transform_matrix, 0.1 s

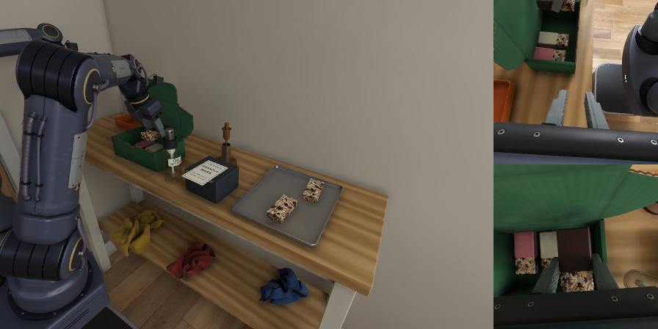R 493 -50 115, 36 0 -93, 1 -100 0, 45. L 429 217 187, 0 -57 -82, -100 0 0, 26. Base. Camera -54 -710 460, 76 42 -49, 51 -86 6
right matrix: 0.932 0.009 0.363 0.493 0.008 -1.000 0.003 -0.050 0.363 0.000 -0.932 0.115; gripper: 0.045
left matrix: -0.003 -1.000 0.003 0.429 -0.819 0.001 -0.574 0.217 0.574 -0.004 -0.819 0.187; gripper: 0.026
base: 0.000 0.000 0.000

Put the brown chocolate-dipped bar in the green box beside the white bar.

right matrix: 0.932 0.000 0.362 0.495 0.001 -1.000 -0.001 -0.050 0.362 0.001 -0.932 0.104; gripper: 0.042
left matrix: -0.003 -1.000 0.003 0.429 -0.819 0.001 -0.573 0.216 0.573 -0.004 -0.819 0.187
